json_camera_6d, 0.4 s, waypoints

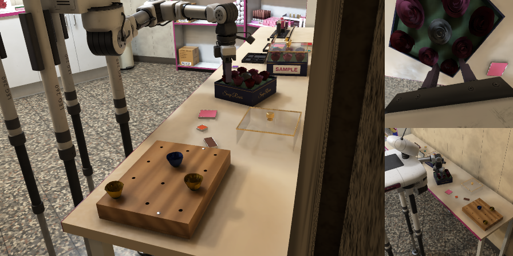R 128 -189 1338, 6 89 44, 8 44 -90, 48. Base. Camera 510, -6 -89 -44
{"arm": {"position": [0.128, -0.189, 1.338], "rotation": [0.995, -0.089, 0.049, 0.083, 0.437, -0.896], "gripper": 0.048}, "base": [0.000, 0.000, 0.000]}

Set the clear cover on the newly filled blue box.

{"arm": {"position": [0.126, -0.219, 1.317], "rotation": [0.995, -0.089, 0.049, 0.083, 0.437, -0.896], "gripper": 0.048}, "base": [0.000, 0.000, 0.000]}
